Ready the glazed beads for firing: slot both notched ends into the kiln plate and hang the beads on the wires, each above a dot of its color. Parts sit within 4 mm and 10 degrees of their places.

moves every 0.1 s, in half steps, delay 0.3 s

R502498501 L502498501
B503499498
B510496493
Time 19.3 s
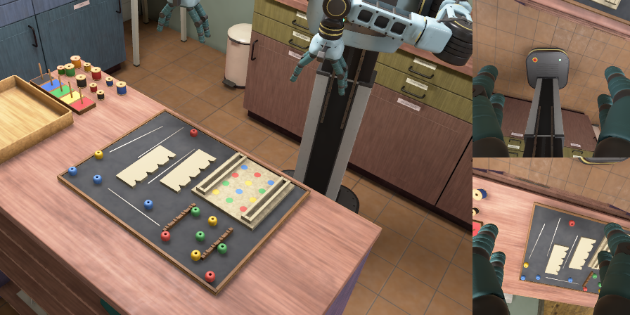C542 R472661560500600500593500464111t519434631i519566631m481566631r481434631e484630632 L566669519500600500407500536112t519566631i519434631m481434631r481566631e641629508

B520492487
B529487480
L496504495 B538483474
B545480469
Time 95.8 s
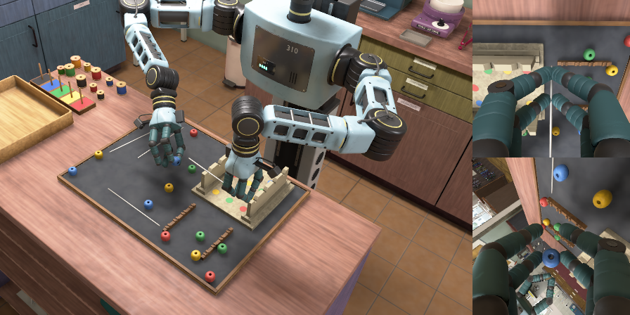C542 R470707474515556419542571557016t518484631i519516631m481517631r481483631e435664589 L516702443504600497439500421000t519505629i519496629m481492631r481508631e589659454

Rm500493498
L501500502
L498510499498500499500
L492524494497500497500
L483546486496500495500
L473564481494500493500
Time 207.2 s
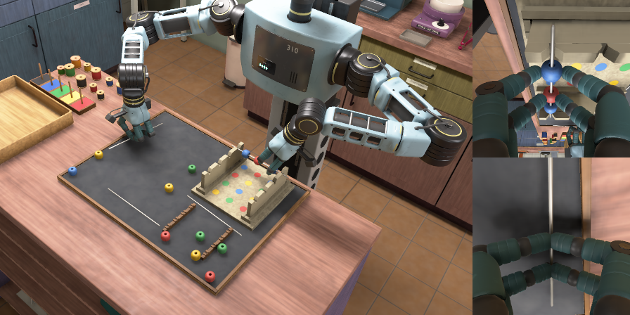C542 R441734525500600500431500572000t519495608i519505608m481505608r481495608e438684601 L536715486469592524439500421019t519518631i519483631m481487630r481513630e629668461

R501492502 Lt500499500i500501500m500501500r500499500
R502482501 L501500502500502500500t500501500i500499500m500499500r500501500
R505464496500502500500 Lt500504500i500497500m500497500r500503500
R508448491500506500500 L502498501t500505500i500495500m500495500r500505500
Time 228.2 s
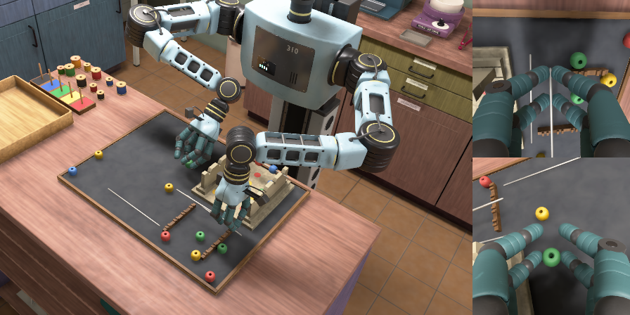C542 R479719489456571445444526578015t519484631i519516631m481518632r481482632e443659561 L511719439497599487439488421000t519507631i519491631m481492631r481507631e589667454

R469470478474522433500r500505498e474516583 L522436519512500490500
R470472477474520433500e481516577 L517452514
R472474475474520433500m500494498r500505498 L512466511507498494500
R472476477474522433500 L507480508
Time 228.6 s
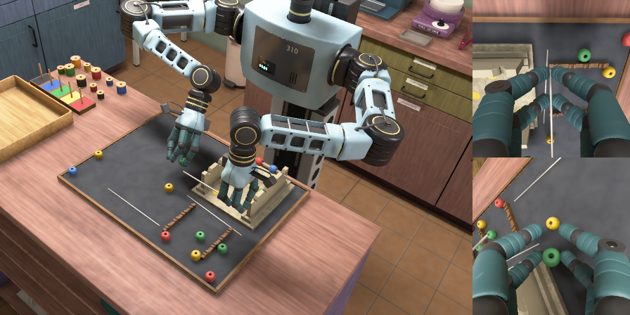C542 R474714485478576439470555578015t519484631i519516631m481518632r481482632e437662576 L515706442502600494439496421000t519507631i519491631m481492631r481507631e589662453

R474476476474522433500r500505498
R483478476475522436500 L502496501
R490482474476520440500m500493498r500506498
R501488477480516447500
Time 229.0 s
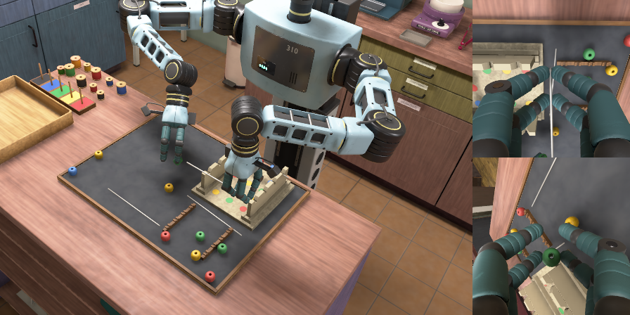C542 R470710480499571429505571571015t519484631i519516631m481518632r481482631e435665587 L516702444504600497439500420000t519507631i519491631m481492631r481507631e589660454

R506492479483514457500 L502500501
R510496485489510470500m500493497
R513498488492506479500m500492497
Rr500507498
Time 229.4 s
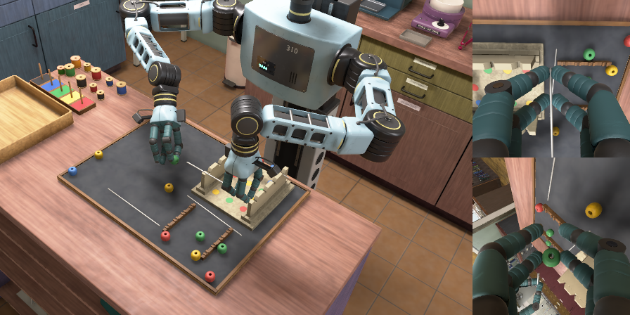C542 R469708476511561422532572561015t519484631i519516631m481518632r481483631e435669590 L516702443505600497439500420000t519507631i519491631m481492631r481507631e589660454

hold
hold
Rm500492497
Rr500508498
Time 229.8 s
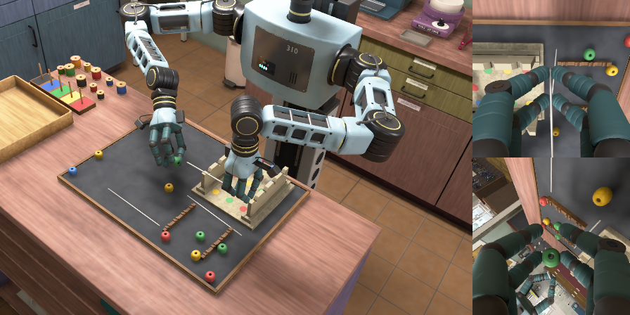C542 R470707474515556419543570557015t519484631i519516631m481517631r481483631e435671590 L516702443505600497439500420000t519507631i519491631m481492631r481507631e589660454

Rm500491497
R502496501
R505492503
R509488502500498500500r500509498e499490496
R513482500500496500500e500488492
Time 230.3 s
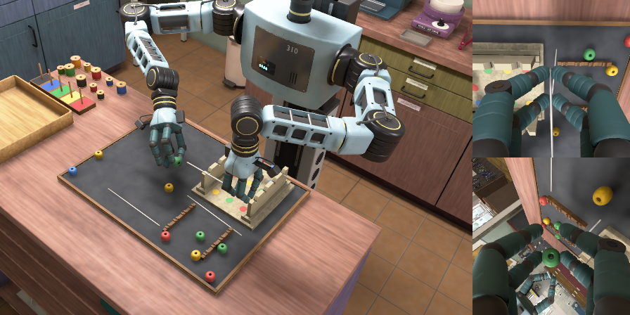C542 R470707474515556419543570557015t519484631i519516631m481517631r481482631e435671590 L516702443505600497439500420000t519507631i519491631m481492631r481507631e589660454

R516482497501496502500e498486492
R519484494501496502500r500509497
R521490492m500490497
R522494489
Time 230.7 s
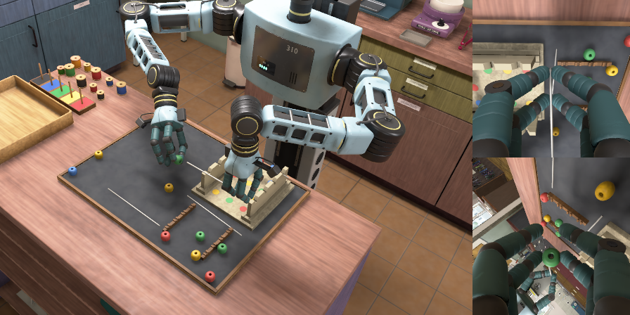C542 R472705474516556419542570557015t519484631i519516631m481517631r481483632e435670590 L516702443505600497439500420000t519507631i519491631m481492631r481507631e589660454

R525498484r500509497
R530498481r500510496
R539500476
R547500469
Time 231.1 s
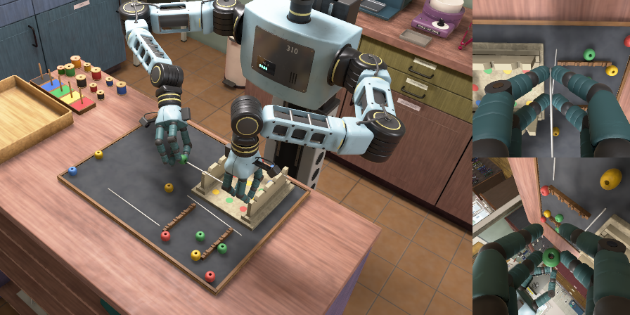C542 R475704472517557419541571558015t519484631i519516631m481517631r481483632e435669587 L516702443505600497439500420000t519507631i519491631m481492631r481507631e589660454

R556500463m500489496
R561500459
R564498456m500488496e521508431
R564500456e525506430
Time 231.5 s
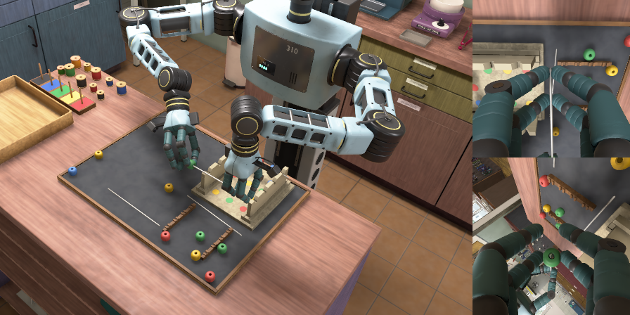C542 R482704467517557419541570558015t519484631i519516631m481518631r481483631e437671578 L516702443505600497439500420000t519507631i519491631m481492631r481507631e589660454

R565500458e528502431
R565500458
R561498459
R554498465m500488495
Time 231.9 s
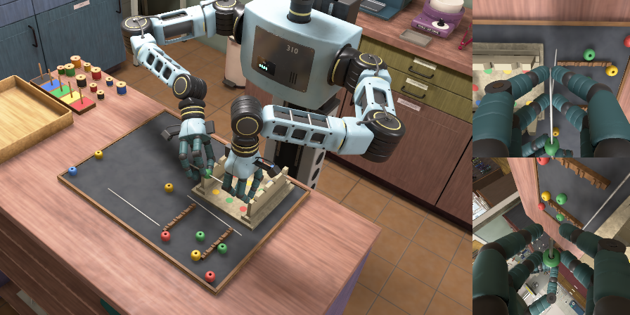C542 R491704460517557419541570558015t519484631i519516631m481517631r481483631e439672570 L516702443505600497439500420000t519507631i519491631m481492631r481507631e589660454

R542498473m500487495
R528498483
R516500491r500511496
hold
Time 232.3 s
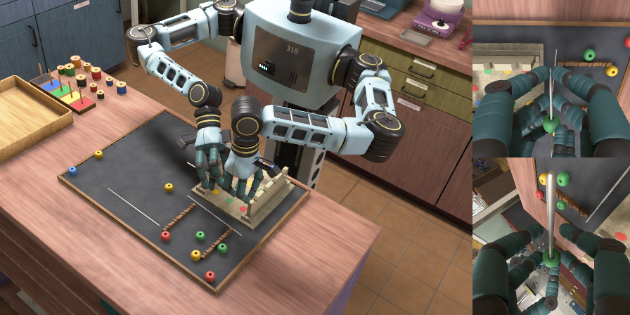C542 R502704452517557419541570558015t519484631i519516631m481517631r481483631e446674557 L516702443505600497439500420000t519507631i519491631m481492631r481507631e589660454

hold
hold
Rt500494500i500507500m500493496r500505497
Rt500492500i500508500m500497497r500502497
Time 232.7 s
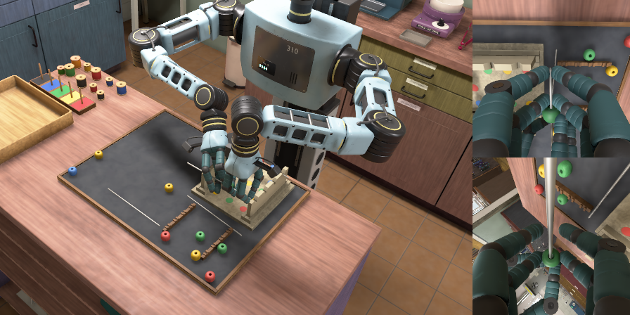C542 R504704451517557419541571558015t519484631i519516631m481517631r481483631e447674555 L516702443505600497439500420000t519507631i519491631m481492631r481507631e589660454

Ri500507500m500498497r500501497
Rm500499498r500500498
Rm500500499r500499499
Rm500501500r500498500
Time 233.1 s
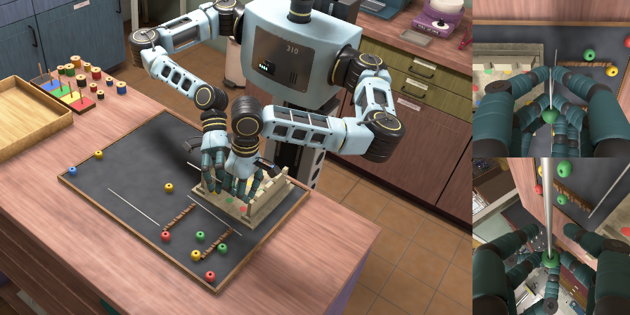C542 R504704451517557419541571558029t519477631i519523631m481517630r481482630e447674555 L516702443505600497439500420000t519507631i519491631m481492631r481507631e589660454

Rm500503500r500498501
R499496504m500504501r500497501
R498494507m500505502r500496502
R496490516m500504502
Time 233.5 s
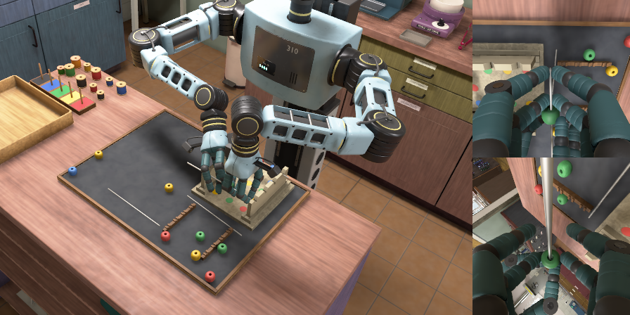C542 R504704451517557419541571558031t519476631i519524631m481519629r481480629e447674555 L516702443505600497439500420000t519507631i519491631m481492631r481507631e589660454

R493486525501498502500
R482480539502496508500
R469474551505494515500m500501500e472464539
R450470565505490526500
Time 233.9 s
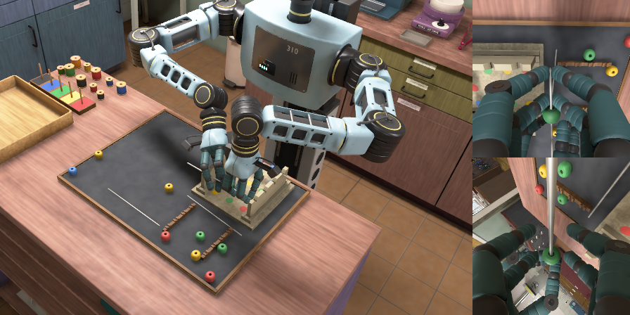C542 R503703453517557419541571558031t519476631i519524631m481523631r481476631e446673557 L516702443505600497439500420000t519507631i519491631m481492631r481507631e589660454

R437470577508486535500
R422470583510484543500
R417474585515480550500
R416482575516478556500e480448568
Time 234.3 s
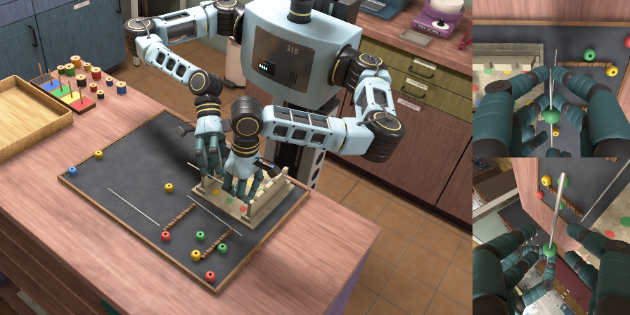C542 R496699462513561422529573562032t519476631i519524631m481524631r481476631e441667565 L516702443504600497439500420000t519507631i519491631m481492631r481507631e589660454

R424492562517478559500
R436506544516476562500
R449518525517476564500
R460532507517476566500
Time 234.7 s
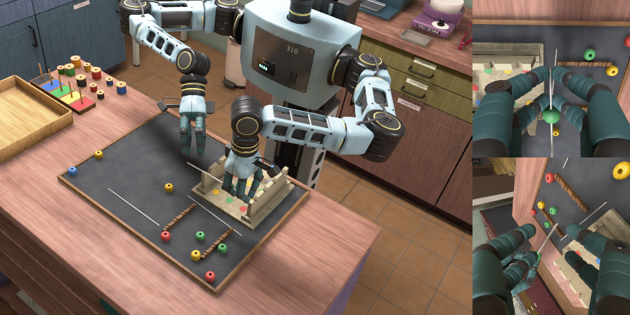C542 R484696474504568427503573568032t519476631i519524631m481524631r481476631e437661575 L516702443505600497439500420000t519507631i519491631m481492631r481507631e589660454

R471540492518476568500
R477548486518474568500
R480550483518474568500e520486442
R483552484518474568500
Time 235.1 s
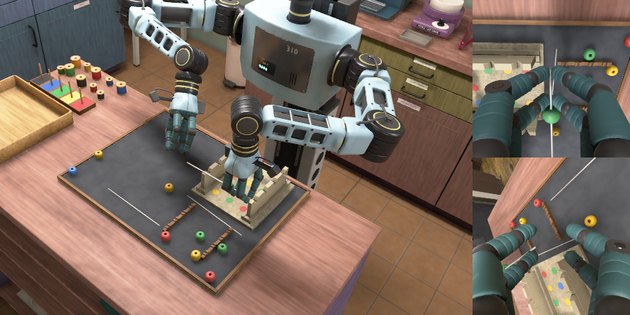C542 R474700477486573433464559572032t519476631i519524631m481524631r481476631e437656576 L516702443505600497439500420000t519507631i519491631m481492631r481507631e589661454

R485554486517476566500
R488556489516478560500
R491554490512480555500
R496550493510482543500
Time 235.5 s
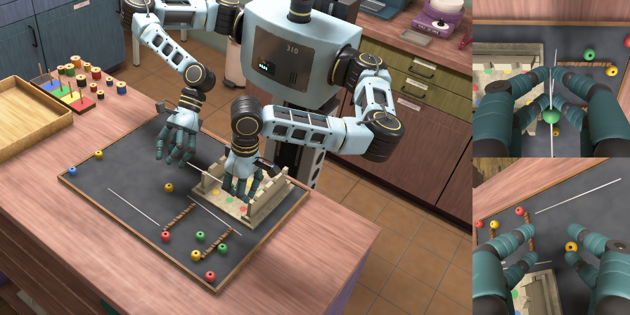C542 R471708475469571437437535570032t519476631i519524631m481524631r481476631e440654569 L516702443505600497439500420000t519507631i519491631m481492631r481507631e589660454

R499542496508486533500
R502532499505492524500
R501522502503494516500
R503514503
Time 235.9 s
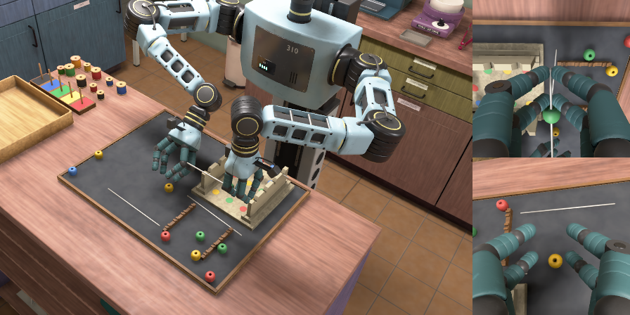C542 R469718473455564438422506563032t519476631i519524631m481524631r481476631e445656559 L516702443505600497439500420000t519507631i519491631m481492631r481507631e589660454

hold
hold
hold
R501498502
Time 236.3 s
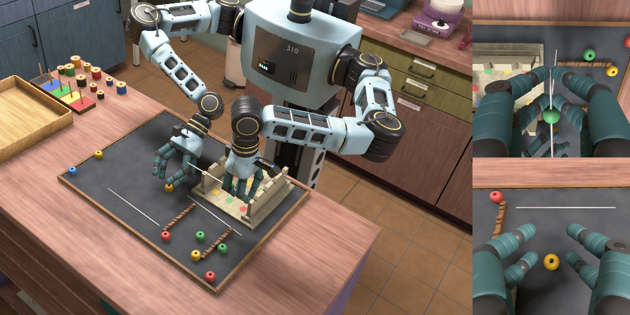C542 R469721472452562437421500561032t519476631i519524631m481524631r481476631e446657557 L516702443505600497439500420000t519507631i519491631m481492631r481507631e589660454

hold
hold
R501504502
R501510502
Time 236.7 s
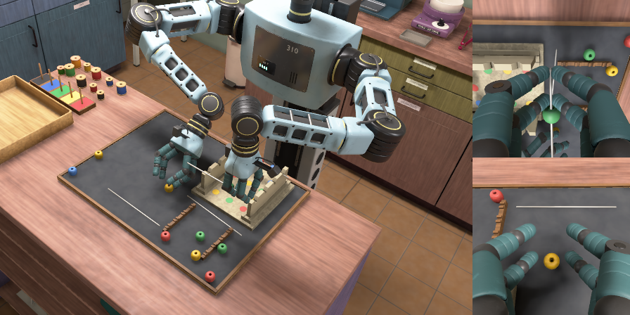C542 R469721472452562437420500561032t519476631i519524631m481524631r481476631e446657557 L516702443505600497439500420000t519507631i519491631m481492631r481507631e589660454

R501522502
R501530502
R501530502
R501524502
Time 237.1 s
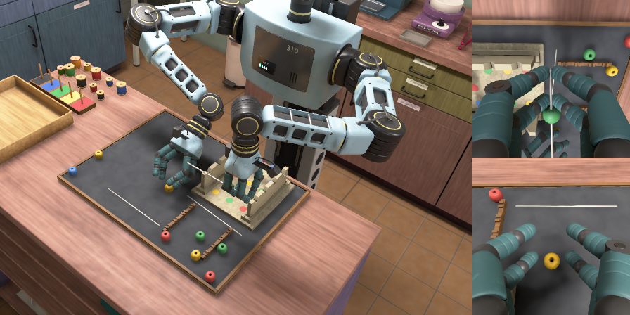C542 R469723472452562437420500561032t519476631i519524631m481524631r481476631e446658557 L516702443505600497439500420000t519507631i519491631m481492631r481507631e589660454

R501514502
hold
R501502502
Re505494494
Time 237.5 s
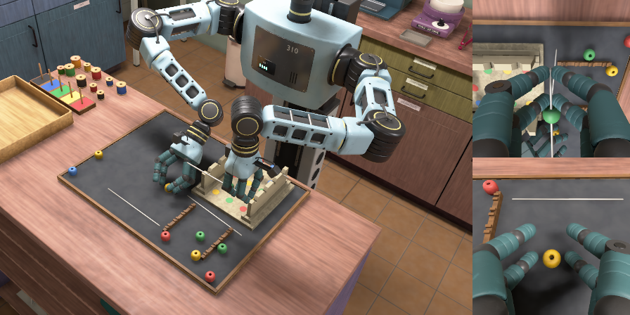C542 R469727472452562437421500561032t519476631i519524631m481524631r481476631e446660556 L516702443505600497439500420000t519507631i519491631m481492631r481507631e589660454

hold
hold
hold
hold
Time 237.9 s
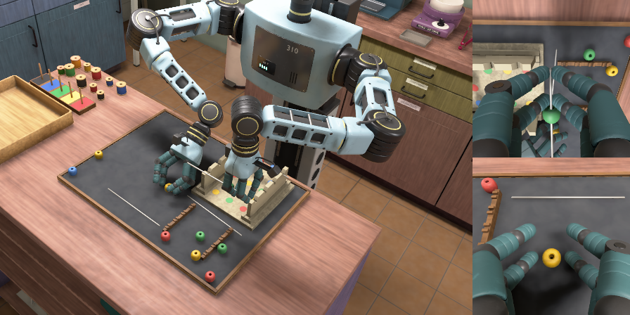C542 R469728472452562437421500561032t519476631i519524631m481524631r481476631e446660555 L516702443505600497439500420000t519507631i519491631m481492631r481507631e589660454

Rt500505500i500495500m500495500r500505500
hold
Rt500505500i500495500m500495500r500505500
Rt500504500i500495500m500495500r500505500
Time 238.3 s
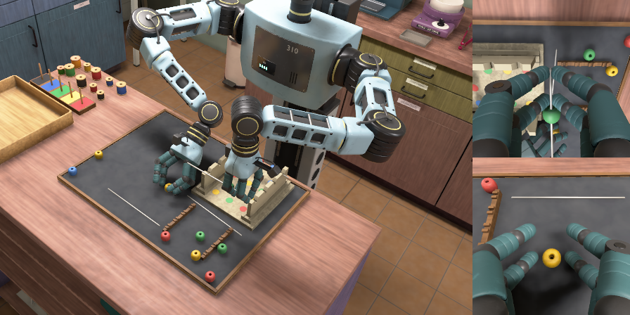C542 R469728472452562437421500561031t519476631i519524631m481524631r481476631e447660555 L516702443505600497439500420000t519507631i519491631m481492631r481507631e589660454

R501492504t500503499i500495499m500496499r500505499
R499486504499502498500t500502500i500498500m500497500r500502500
R499478502498504492500t500502500i500496499m500496499r500505499
R497470503495506485500t500505499i500492497m500491497r500510497
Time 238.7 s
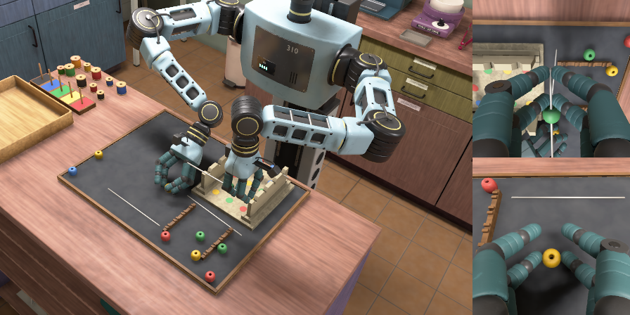C542 R469727472452562437421500561018t519483631i519517631m481518631r481482631e447659555 L516702443505600497439500420000t519507631i519491631m481492631r481507631e589660454

R495464504492510473500t500505498i500492497m500490496r500510496
R493460504491514461500t500499501i500503501m500498500r500501500
R491460505487520450500
R489462505484524440500
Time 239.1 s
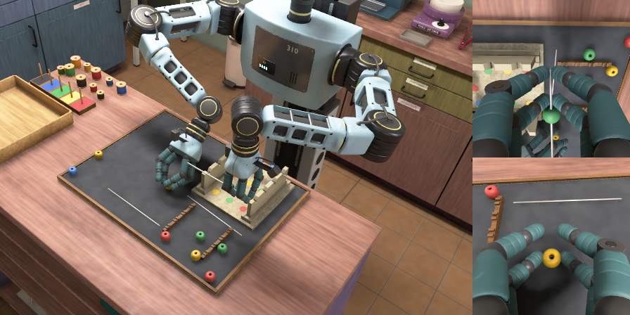C542 R468723473455564438423507563007t519487630i519511629m481517631r481483631e445658558 L516702443505600497439500420000t519507631i519491631m481492631r481507631e589660454

R488466508483526434500t500498500
R488468508482526432500m500497500r500503500
R490470507482526430500r500503499
R492470507482526430500r500504499e481514562
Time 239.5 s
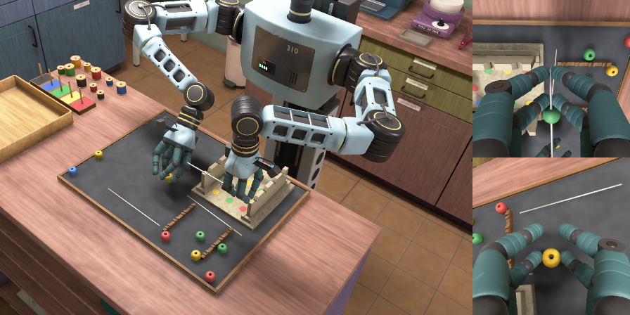C542 R467718473467571437435531569015t519484631i519516631m481518631r481482632e441658565 L516702443505600497439500420000t519507631i519491631m481492631r481507631e589660454

R493472506482526430500m500497499e484514559
R494472508482526430500m500496499
R496472507482526430500
R498474507482526432500m500496498r500504498
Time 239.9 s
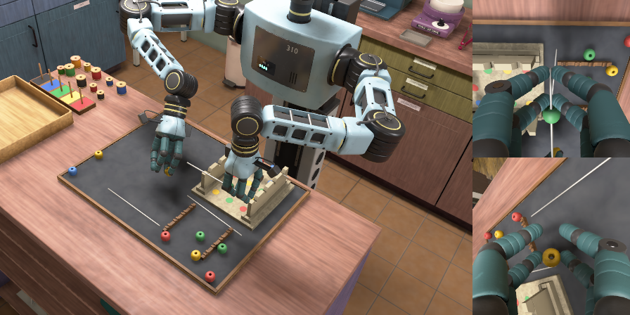C542 R466713474489573433470562572016t519483631i519516631m481518632r481482632e436661578 L516702443505600497439500420000t519507631i519491631m481492631r481507631e589661454

R503478503483526434500
R510482499484524438500m500495498r500505498
R515488495486520446500
R517492493489518455500
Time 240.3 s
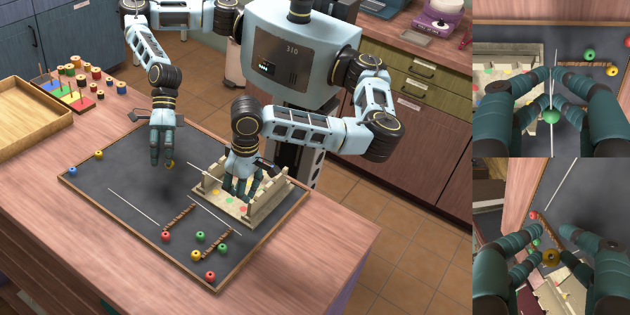C542 R466708475506567426508574567016t519483631i519516631m481518631r481482631e435665587 L516702443505600497439500420000t519507631i519491631m481492631r481507631e589661454

R519494492490512467500
R517498493493508477500
Rm500494498r500506498e501502496
hold
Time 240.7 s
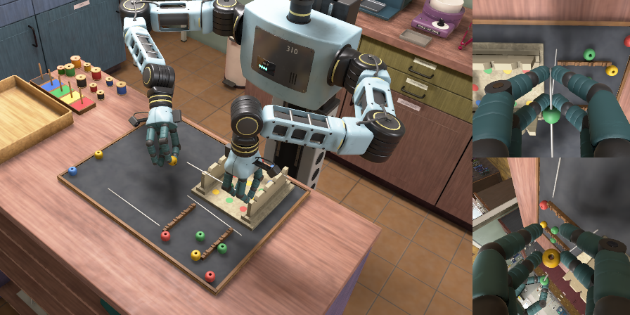C542 R468706473515558420536572560016t519483631i519516631m481517631r481483631e435669590 L516702443505600497439500420000t519507631i519491631m481492631r481507631e589661454

hold
R502498501r500506499
Rm500494498
hold
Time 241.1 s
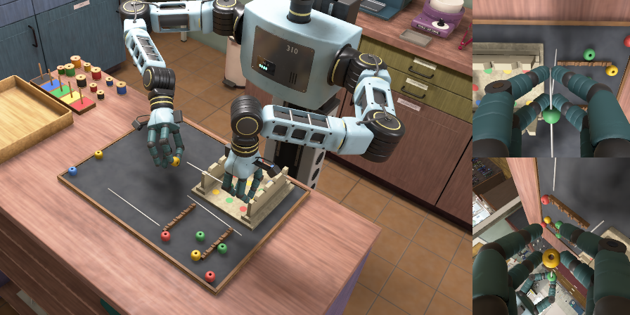C542 R469706473517556419541571558016t519483631i519516631m481517631r481483631e435669589 L516702443505600497439500420000t519507631i519491631m481492631r481507631e589660454

Rr500507498
Rm500493498
hold
R505496503
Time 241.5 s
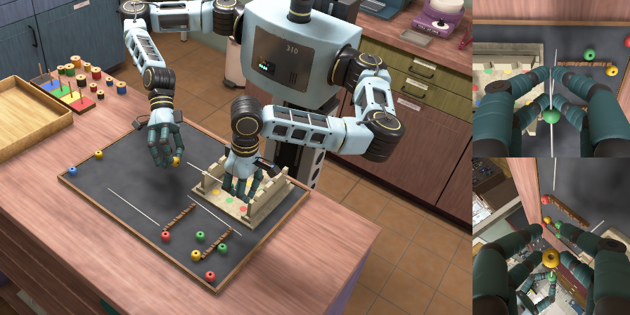C542 R469706473517556419541571558016t519483631i519516631m481517631r481483632e435669589 L516702443505600497439500420000t519507631i519491631m481492631r481507631e589660454

R507494504
R514490504r500508497
R520488505499500498500
R525488499
